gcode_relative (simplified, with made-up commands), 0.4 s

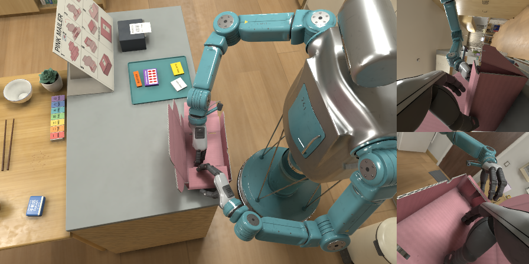R 496 -29 838, 13 -2 -99, 8 100 -1, 81, tips 15 -1 124, 21 94 125, 5 95 125. L 504 109 900, 62 -49 -61, 8 82 -57, 62, tips 15 -7 124, 21 -84 125, 4 -84 125. Base. Camera 612 421 1907, -11 -44 -89, -98 18 4

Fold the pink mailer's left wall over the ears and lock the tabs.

T1 G91 G1 X0.0 Y0.0 Z0.0 A0.0 B0.0 C0.0 S65.7
T2 G91 G1 X0.3 Y-1.3 Z0.2 A1.1 B-0.2 C0.1 S58.0
T2 M100 (index) 0.0 1.0 -0.5
T2 M100 (middle) 0.0 1.6 0.0
